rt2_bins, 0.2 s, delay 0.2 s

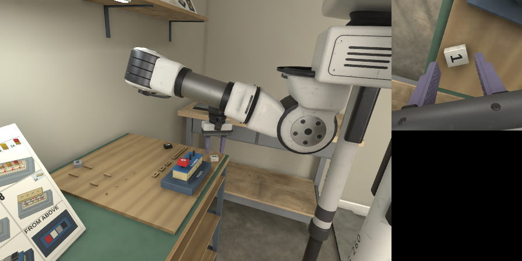R 509 -298 55, 0 1 -100, 84 55 0, 48. Base. Camera 276 495 450, 35 -87 -36, -92 -39 5

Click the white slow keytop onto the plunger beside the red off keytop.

0 128 128 128 128 128 128 145 128 128 128
